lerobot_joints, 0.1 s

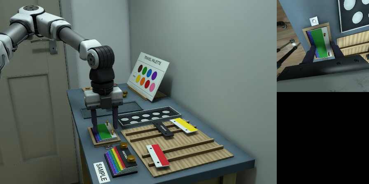R joints -74 108 96 137 82 73 -154, 567 34 34, 0 1 -100, 100 5 0, 53. Torso joints 572. Base. Camera 460 -749 407, 26 91 -31, 96 -28 -2
{"j1.pos": -73.5, "j2.pos": 107.7, "j3.pos": 96.1, "j4.pos": 137.2, "j5.pos": 82.3, "j6.pos": 73.4, "j7.pos": -154.2, "grip.pos": 48, "t1.pos": 571.6, "forward.pos": 0.0, "left.pos": 0.0, "turn_left.pos": 0.0}

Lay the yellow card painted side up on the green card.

{"j1.pos": -73.2, "j2.pos": 108.8, "j3.pos": 93.4, "j4.pos": 135.6, "j5.pos": 79.2, "j6.pos": 74.8, "j7.pos": -153.0, "grip.pos": 48, "t1.pos": 571.6, "forward.pos": 0.0, "left.pos": 0.0, "turn_left.pos": 0.0}
